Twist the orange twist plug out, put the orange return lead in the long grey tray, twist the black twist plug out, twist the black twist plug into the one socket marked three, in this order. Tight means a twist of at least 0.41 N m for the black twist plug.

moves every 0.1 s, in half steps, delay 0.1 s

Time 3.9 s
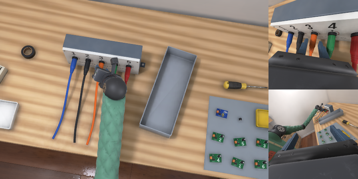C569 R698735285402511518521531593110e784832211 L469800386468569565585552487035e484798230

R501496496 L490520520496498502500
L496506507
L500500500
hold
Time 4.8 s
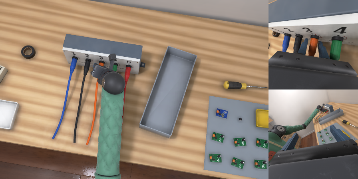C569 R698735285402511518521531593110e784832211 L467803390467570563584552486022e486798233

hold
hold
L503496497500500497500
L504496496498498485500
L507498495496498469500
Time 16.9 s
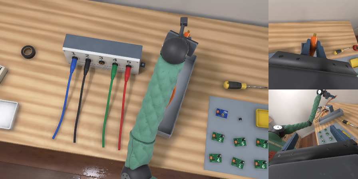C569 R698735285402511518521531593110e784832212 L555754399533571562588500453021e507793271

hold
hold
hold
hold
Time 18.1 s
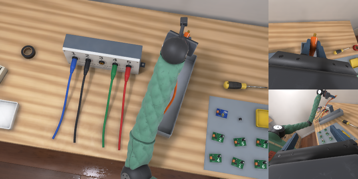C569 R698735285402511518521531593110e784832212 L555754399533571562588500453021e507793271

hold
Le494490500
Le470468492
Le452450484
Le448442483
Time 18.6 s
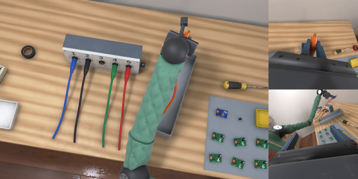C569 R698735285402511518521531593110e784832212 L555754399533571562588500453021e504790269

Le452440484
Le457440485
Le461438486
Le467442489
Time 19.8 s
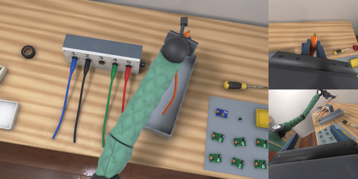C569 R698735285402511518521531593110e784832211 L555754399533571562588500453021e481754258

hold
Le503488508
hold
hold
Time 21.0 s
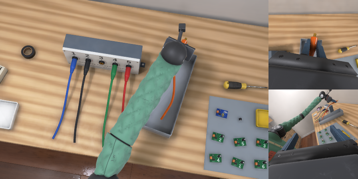C569 R698735285402511518521531593110e784832212 L555776400530578555588499453021e480752258

L503608497486500509500
L503606500485500508500
L503598500486500506500
L501588499488500508500
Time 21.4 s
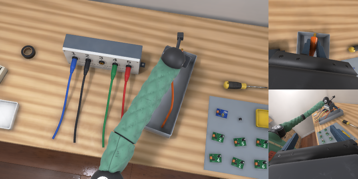C569 R698735285402511518521531593110e784832212 L555798400526584547588499453021e483758261

L501576499489500506500
L501570499489500506500
L501554499492500506500
L501538499494500503514e519514520
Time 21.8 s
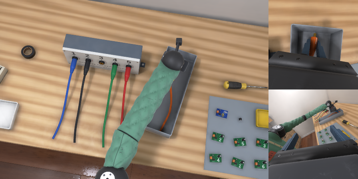C569 R698735285402511518521531593110e784832212 L555813400522588541588500453021e487763264

L501518499
L500502497499500501500
hold
hold
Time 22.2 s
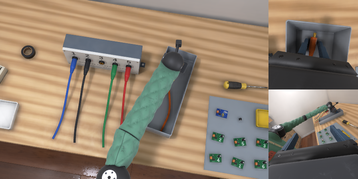C569 R698735285402511518521531593110e784832211 L555816400522589540588500453035e487763264

hold
L496480486503498500500
L491460471506496497500
L483434453510494495500
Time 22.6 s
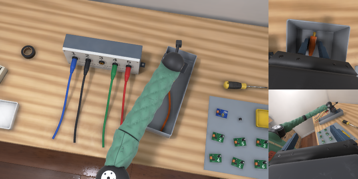C569 R698735285402511518521531593110e784832212 L554813398522588541589500454035e485761262

L480418442512492495500
L478412437512492495500
L478414437511492494500
L478412437511492494500
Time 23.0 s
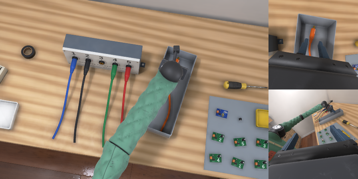C569 R698735285402511518521531593110e784832211 L550796386522584550591501459035e474750248

L476414438510494495500
L467416438511492497500
L455422443513492501500
L431444457513492506500
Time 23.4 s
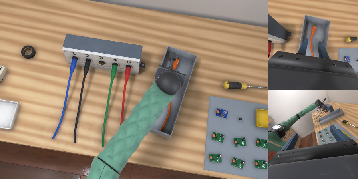C569 R698735285402511518521531593110e784832211 L542780374520579558594502465035e466737233

L410466475511492512500
L396488493509492517500
L393504505508492521500
L389514510507492522500
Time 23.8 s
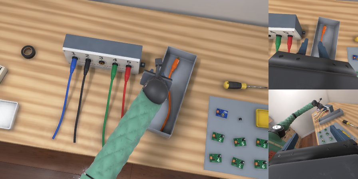C569 R698735285402511518521531593110e784832211 L522777371508576565594515470035e462728222

L390514511507492522500
L389512510508492524500
L389510510508492524500
L391510510508492524500
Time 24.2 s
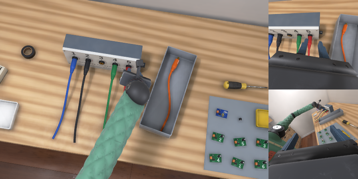C569 R698735285402511518521531593110e784832211 L499780374493572569592531477035e461724218

L389512510507492522500
L389512510507492522500
L390512508508492521500
L396520508508492518500
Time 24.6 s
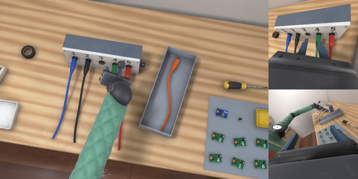C569 R698735285402511518521531593110e784832211 L479783376480568571588544482035e461722216

L401524508506494514500
L421526507
L444522503
L473510500
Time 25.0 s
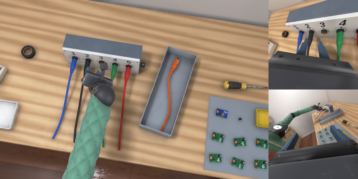C569 R698735285402511518521531593110e784832211 L459790378473564572585551486035e461722216

L491500498
hold
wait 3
L504496498
hold
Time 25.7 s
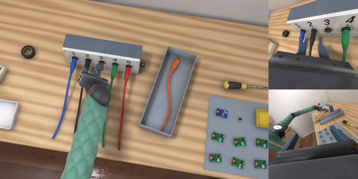C569 R698735285402511518521531593110e784832211 L458790378473564572585551487035e461722216

hold
hold
L498504509496498502500
L493516520493496502500
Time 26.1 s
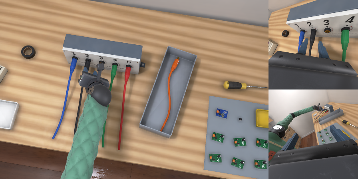C569 R698735285402511518521531593110e784832211 L458790378473564572585551487035e461723217

L488532537490494502500
L481538545490494502500
L481540542490494502500
L483532533493494502500
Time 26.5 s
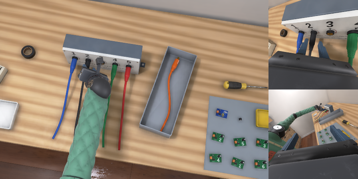C569 R698735285402511518521531593110e784832211 L455798387470569566585551486035e464735227

L488522522496496502500
L492514515497498503500e515530535
L497504506e510516525
hold
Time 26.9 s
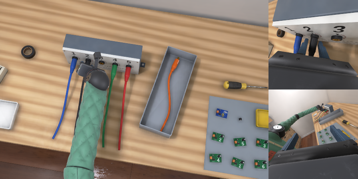C569 R698735285402511518521531593110e784832211 L453803391468570563585551486035e466739232

hold
L500496497
hold
hold
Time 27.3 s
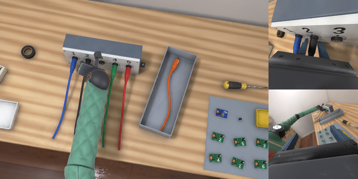C569 R698735285402511518521531593110e784832211 L453803392467570563584552486035e466739232

hold
L498494496
hold
hold
hold
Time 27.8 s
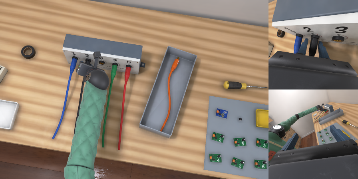C569 R698735285402511518521531593110e784832211 L452803392467570563584552486035e466739232

L503496497500500500475
hold
hold
hold
L501496499500500497500
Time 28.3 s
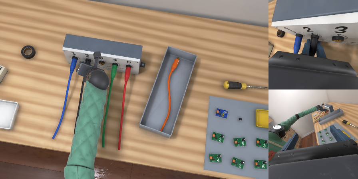C569 R698735285402511518521531593110e784832211 L452803392467570563585552486021e466739232

L504496498498500485500
L507498498496500469500
L508498497495500461500
L508498497495500458500
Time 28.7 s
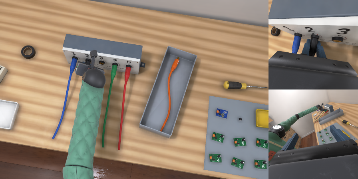C569 R698735285402511518521531593110e784832211 L453803392477575562590540485021e466739232

L508496497494500456500
L508496497494500459500
L508496497494498459500
L508496497494498459500
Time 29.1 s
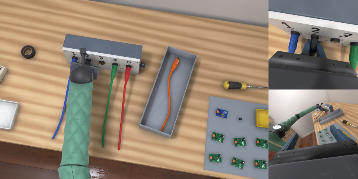C569 R698735285402511518521531593110e784832211 L454804391500581558598512484021e466740234

L508496497494500459500
L507494498494498462500
L507494498494498462500
L507494498495498461500
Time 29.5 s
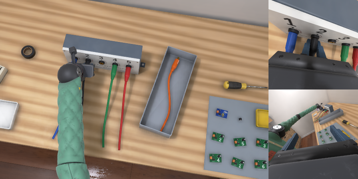C569 R698735285402511518521531593110e784832211 L456804391526580554597479484021e468744238

L507494498494498462500
L507492498494498462500
L507494498495498466500
L504494498496498475510
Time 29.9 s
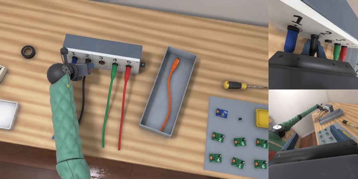C569 R698735285402511518521531593110e784832211 L457803391546573551588454485021e471749243

L504494498496498486509
hold
hold
L500496497503500503500
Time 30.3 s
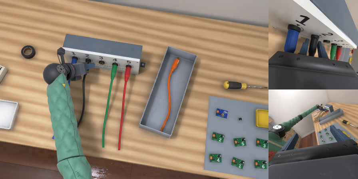C569 R698735285402511518521531593110e784832211 L457803391551570550585448487030e472750244

L499496499505500515500
L496496499507498528500
L496494496509498535500
L496492496510498536500
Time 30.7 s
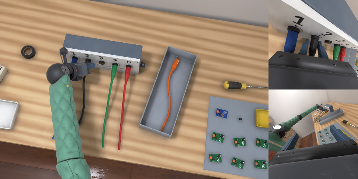C569 R698735285402511518521531593110e784832211 L456803391539575553592463485030e470747240

L494492497510498536500
L494494497510500536500
L494494497510500536500
L497494497510500536500
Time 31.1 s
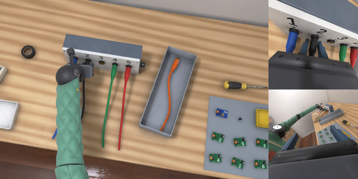C569 R698735285402511518521531593110e784832211 L455803391521579558598486484030e467742236

L497494497510498536500
L497492497510500536500
L497492497510500536500
L497490497510500536500
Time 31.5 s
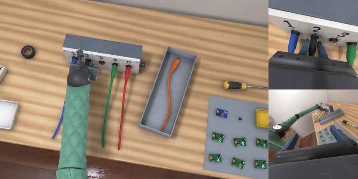C569 R698735285402511518521531593110e784832211 L454802391498576565598516484030e465738231

L499492499510502536500
L499492499510502536500
L497492497510502536500
L498492496510502533500
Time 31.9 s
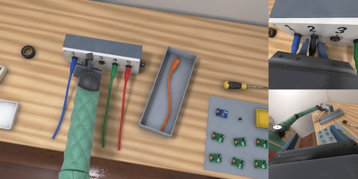C569 R698735285402511518521531593110e784832211 L454802391482570569591538485030e465736229

L501492496505500521500
L503494497503500508500
hold
hold
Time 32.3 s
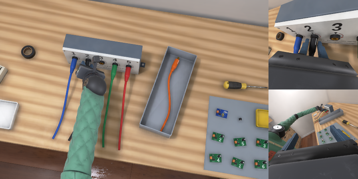C569 R698735285402511518521531593110e784832211 L453801391474564572586550486030e464736228

hold
hold
L501494499
L504494498
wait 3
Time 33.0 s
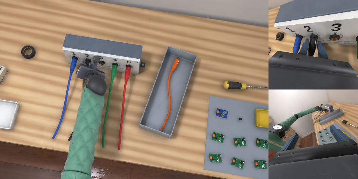C569 R698735285402511518521531593110e784832211 L454801391474564572586550486030e464736228

L500496497500500500480
hold
hold
hold
L503496497498500493500
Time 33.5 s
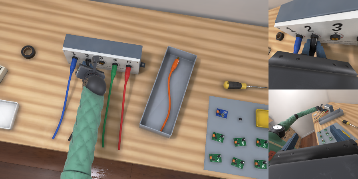C569 R698735285402511518521531593110e784832211 L453801391474565572586550486021e464736228

L503496497496500480500
L506498497496500469500
L506498497495498466500
L506498497494498465500
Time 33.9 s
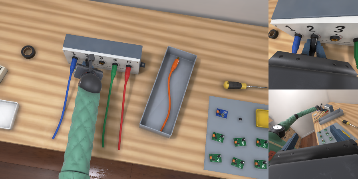C569 R698735285402511518521531593110e784832211 L454801391487570570593532485021e464736228

L506496497494500465500
L506496497494498465500
L506496497494498465500
L506496497495500466500
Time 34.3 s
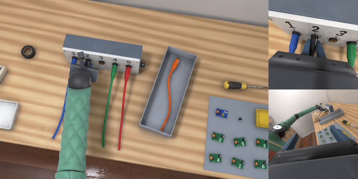C569 R698735285402511518521531593110e784832211 L454801391506574567598507484021e465737230

L506496497495498466500
L506496497495498466500
L506496497494500465500
L506496497494500465500
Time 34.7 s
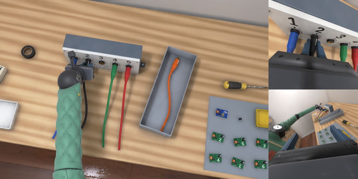C569 R698735285402511518521531593110e784832211 L455801391524573564597482484021e466740232

L506494497494500465500
L506494497494500465500
L506494497494498465500
L506494497496498469500e517532537
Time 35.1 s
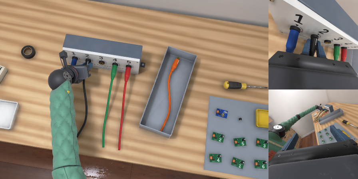C569 R698735285402511518521531593110e784832211 L456801391540568561591460485021e467743235

L506494497496500475500
L504494496498500482500
L501496490
L500496482
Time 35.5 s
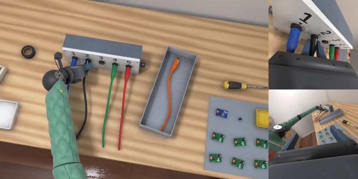C569 R698735285402511518521531593110e784832211 L456801390551562560583445486021e469746238

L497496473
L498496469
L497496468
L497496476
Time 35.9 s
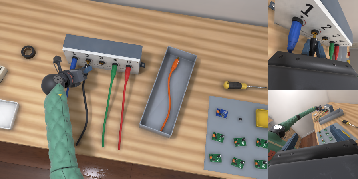C569 R698735285402511518521531593110e784832211 L456801385551562560583446486021e467743233

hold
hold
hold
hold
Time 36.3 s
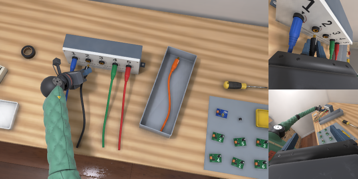C569 R698735285402511518521531593110e784832211 L455801384551562560583446486021e466742233

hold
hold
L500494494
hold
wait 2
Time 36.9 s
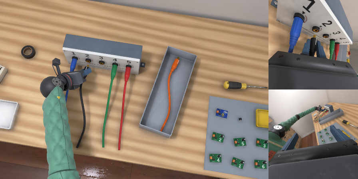C569 R698735285402511518521531593110e784832211 L455801384551562560583446486021e466742232

L512494495501498499500
L524494495504496498500
L535494494508494500500
L542492492511492499500
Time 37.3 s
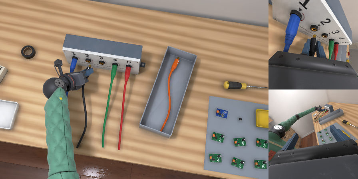C569 R698735285402511518521531593110e784832211 L458801384550561562583445487021e465740231

L548494492513492498500
L546492493513492498500
L539494495510494498500
L529494494506494500500
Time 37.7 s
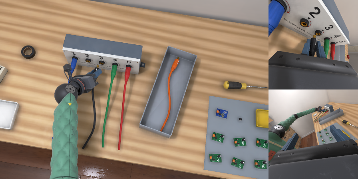C569 R698735285402511518521531593110e784832211 L468801383546554570583446487021e463733224

L518494498
L508494500
L501496501501500499500
hold
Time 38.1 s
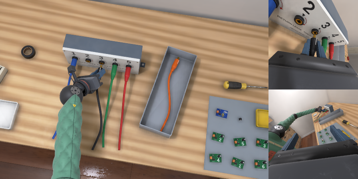C569 R698735285402511518521531593110e784832211 L470801383545553572583446487021e463732224

hold
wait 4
L501496499
hold
hold
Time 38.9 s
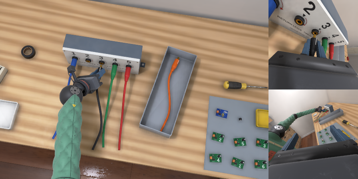C569 R698735285402511518521531593110e784832211 L470801384546553572583446487021e463733224

L503494497
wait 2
L501494501500502500500
L502494504
L503494506
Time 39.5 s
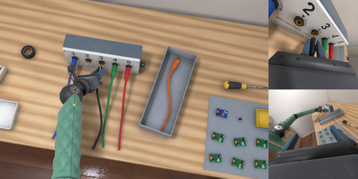C569 R698735285402511518521531593110e784832211 L470801384546553571583446486021e463734225

L502494504502500504500
L501494501502500510500
L503494500500500506500
L503494500498500490500
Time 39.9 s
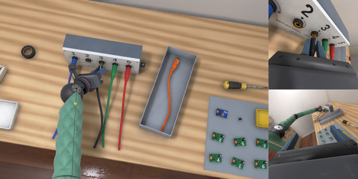C569 R698735285402511518521531593110e784832211 L470801386544554572585449486021e463734225

L501496501498500485500
L502494504500500494500
L503494503500500506500
hold
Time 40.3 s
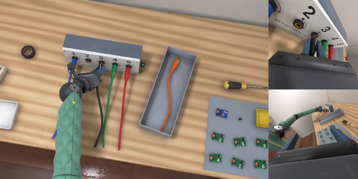C569 R698735285402511518521531593110e784832211 L470801387547552571582444487021e464736227

hold
hold
L504494501
L505496507
L505496510
